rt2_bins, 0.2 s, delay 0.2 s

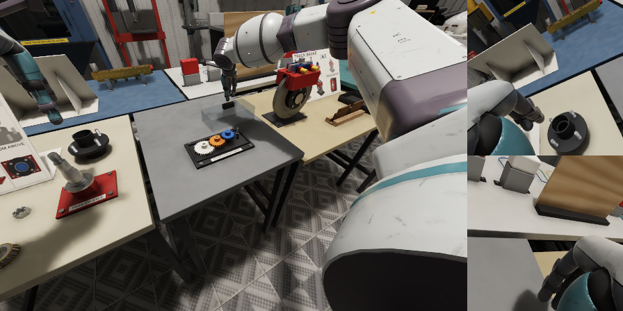R 885 -657 64, 0 0 -100, 52 -86 0, 35, tips 21 31 153, 29 86 155, 5 86 154. L 798 -5 262, 0 0 -100, -100 0 0, 119, tips 22 14 152, 30 -130 154, 6 -130 154. Base. Camera 234 -58 445, 52 -51 -68, -70 -72 0

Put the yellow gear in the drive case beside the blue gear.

0 127 128 118 129 127 127 204 128 130 128 128 127 128 128 127 128 128 128 128 128 128 128 0 128 128 128 128 128 128 128 128 128 128 128 128
